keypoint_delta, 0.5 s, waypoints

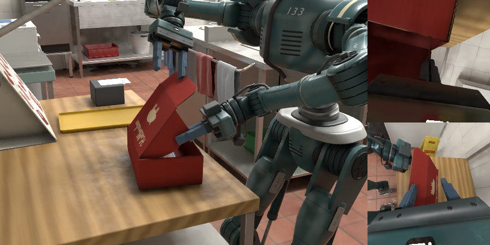R -36 266 1122, -3 74 -67, -82 -40 -41, 61. L -9 402 999, -90 37 -22, 23 1 -97, 2. Base. Camera 523, 0 34 94, 100 0 0

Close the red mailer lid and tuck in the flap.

R471552488573484529554536517 L499499500500501503502501494 B500500500
